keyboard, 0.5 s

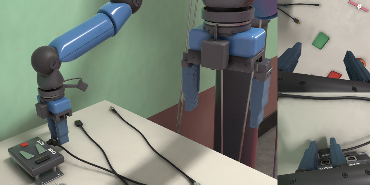R -246 489 835, 1 100 0, 68 0 -73, 29. L 115 240 472, 0 100 0, 81 0 -59, 94. Base. Camera 530, -2 40 92, 100 5 0

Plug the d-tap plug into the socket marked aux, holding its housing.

R> a2 s3 x29
